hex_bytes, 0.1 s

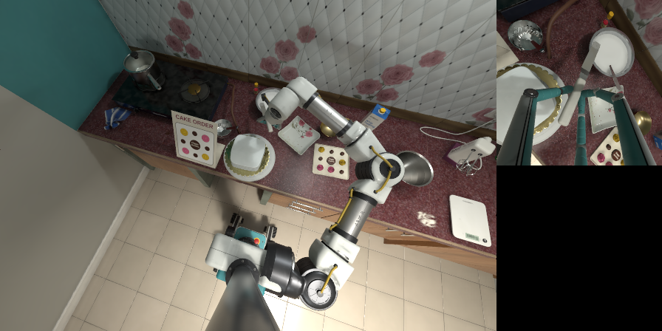R 102 744 514, -4 91 41, 99 -2 13, 11, tips 0 -20 199, 4 7 198, -3 7 198. Base. Camera 961, 0 93 36, 100 0 0

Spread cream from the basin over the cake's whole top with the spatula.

70883079888080F6C1943800800800800800800800800800800800800
